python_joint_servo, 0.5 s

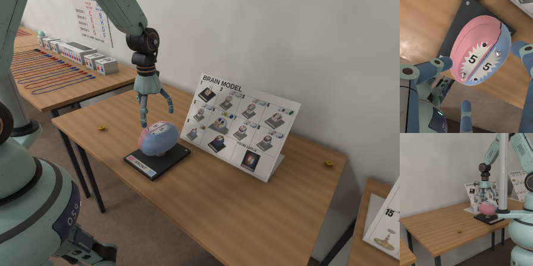R joints -46 23 117 -7 36 99, 298 309 189, 1 -1 -100, 69 -73 1, 101, tips 0 -30 147, 63 36 147, -63 36 147. Torso joints 311. Base. Camera 356 -395 598, 14 80 -58, 99 -15 4
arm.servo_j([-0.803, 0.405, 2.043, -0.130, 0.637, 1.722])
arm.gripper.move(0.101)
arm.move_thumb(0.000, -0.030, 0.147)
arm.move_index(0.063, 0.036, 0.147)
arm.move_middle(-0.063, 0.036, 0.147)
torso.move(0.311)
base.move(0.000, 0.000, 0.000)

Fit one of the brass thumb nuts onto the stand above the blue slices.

arm.servo_j([-0.807, 0.356, 2.030, -0.120, 0.699, 1.713])
arm.gripper.move(0.072)
arm.move_thumb(0.000, -0.029, 0.147)
arm.move_index(0.043, 0.025, 0.147)
arm.move_middle(-0.044, 0.025, 0.147)
